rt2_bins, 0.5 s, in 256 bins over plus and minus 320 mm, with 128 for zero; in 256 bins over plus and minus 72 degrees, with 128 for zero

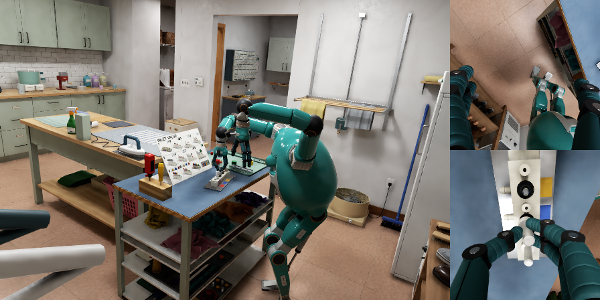R 463 -53 921, -1 -2 -100, -93 37 1, 3, tips 0 -11 145, 12 9 147, -12 9 146. L 398 425 1156, 0 0 -100, 35 -94 1, 126, tips 0 75 145, 12 -74 147, -12 -74 147. Base. Camera 545 1737 1597, -6 -95 -29, -100 4 7

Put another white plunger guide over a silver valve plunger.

0 128 128 126 129 133 128 255 128 128 128 128 128 128 128 128 128 128 128 128 128 128 128 0 128 128 128 128 128 128 128 128 128 128 128 128
